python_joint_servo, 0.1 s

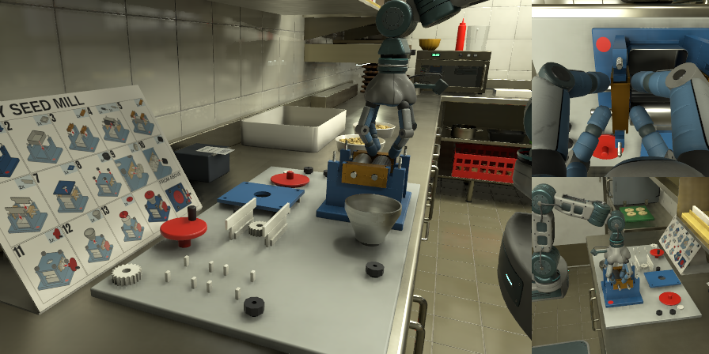R joints 78 -69 -1 118 0 63 -53, 394 -210 989, 0 0 -100, 72 69 0, 40, tips 0 -29 156, 30 0 157, 0 29 157, -29 0 157. Torso joints 572. Base. Camera 308 717 1199, 35 -89 -30, -93 -37 1
arm.servo_j([1.357, -1.198, -0.024, 2.060, -0.001, 1.101, -0.926])
arm.gripper.move(0.040)
arm.move_thumb(0.000, -0.029, 0.156)
arm.move_index(0.030, 0.000, 0.157)
arm.move_middle(0.000, 0.029, 0.157)
arm.move_ring(-0.029, 0.000, 0.157)
torso.move(0.572)
base.move(0.000, 0.000, 0.000)

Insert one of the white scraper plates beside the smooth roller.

arm.servo_j([1.352, -1.192, -0.038, 2.040, -0.001, 1.136, -0.927])
arm.gripper.move(0.042)
arm.move_thumb(0.000, -0.030, 0.157)
arm.move_middle(0.000, 0.031, 0.157)
arm.move_ring(-0.031, 0.000, 0.157)
